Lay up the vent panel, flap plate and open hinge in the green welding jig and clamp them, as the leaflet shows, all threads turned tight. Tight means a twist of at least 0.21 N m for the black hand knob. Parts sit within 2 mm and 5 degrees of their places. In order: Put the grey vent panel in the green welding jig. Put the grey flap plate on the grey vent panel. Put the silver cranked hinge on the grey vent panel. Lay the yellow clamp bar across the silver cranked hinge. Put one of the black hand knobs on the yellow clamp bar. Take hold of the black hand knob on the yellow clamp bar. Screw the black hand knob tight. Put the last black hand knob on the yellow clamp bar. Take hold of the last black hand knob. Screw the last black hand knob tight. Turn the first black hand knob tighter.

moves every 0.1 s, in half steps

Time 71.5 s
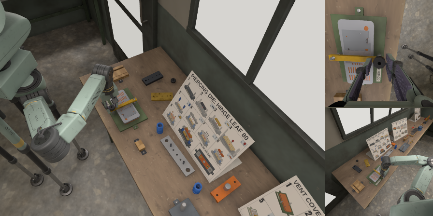C555 R441748426500600500423500436037e409686341

R500502500499392501484e520548497
R501502501500434500500
R500500500500476500500
hold
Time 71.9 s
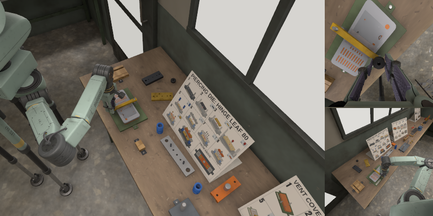C555 R440748426500600500466500406031e412693341

hold
hold
R501498501500510500500
R501498501500550500500
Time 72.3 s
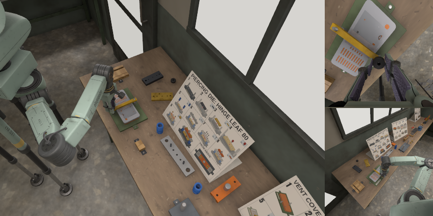C555 R440748426500600500463500407030e412692341

R501500501501592499500
R501500501500612497500e485454505
R501500501499618499500
R501500501500620500500
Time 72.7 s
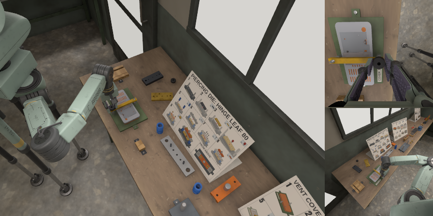C555 R440748426500600500408499460030e408683342

R501500501501608499500
R501500501501568499500e487472507
hold
hold
